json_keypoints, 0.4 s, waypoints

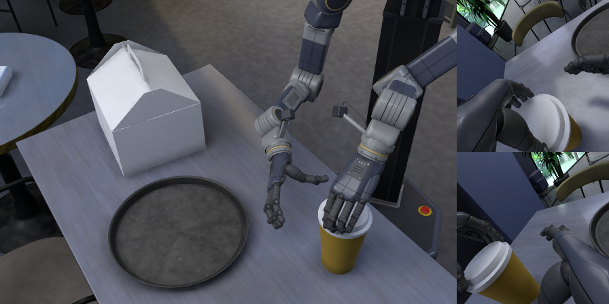R 564 -124 134, 34 87 -34, 93 -37 0, 96, tips 15 -36 106, 21 130 107, 4 131 108, -13 131 105, -30 124 85. L 601 -40 185, 0 0 -100, -93 37 0, 95, tips 15 10 123, 21 -99 126, 4 -100 125, -13 -94 121, -28 -94 107. Camera 1340 39 1044, -66 -30 -69, -36 93 -6
{"right": {"points": [522.6, -229.0, 175.1, 510.0, -102.9, 133.7, 617.9, -145.4, 133.8], "thumb": [15.2, -36.3, 105.9], "index": [21.2, 130.1, 107.1], "middle": [3.9, 130.7, 107.8], "ring": [-12.6, 130.5, 104.6], "little": [-30.3, 124.0, 84.6]}, "left": {"points": [601.4, -40.3, 305.3, 548.0, -19.0, 185.3, 654.7, -61.2, 185.2], "thumb": [14.5, 10.2, 123.5], "index": [21.2, -99.3, 125.6], "middle": [4.1, -99.8, 125.0], "ring": [-12.7, -93.9, 121.3], "little": [-27.5, -94.4, 107.3]}}

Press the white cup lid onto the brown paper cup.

{"right": {"points": [523.4, -228.8, 174.7, 510.7, -102.8, 133.3, 618.6, -145.3, 133.3], "thumb": [14.3, -36.4, 106.6], "index": [21.1, 130.1, 107.5], "middle": [3.9, 130.3, 108.2], "ring": [-12.7, 130.7, 104.2], "little": [-30.4, 125.5, 83.5]}, "left": {"points": [600.1, -39.7, 290.5, 551.8, -19.7, 171.4, 645.2, -56.5, 169.6], "thumb": [15.1, -8.4, 127.4], "index": [20.5, -88.3, 127.4], "middle": [3.8, -91.0, 125.4], "ring": [-11.7, -90.8, 121.3], "little": [-27.5, -94.3, 107.4]}}
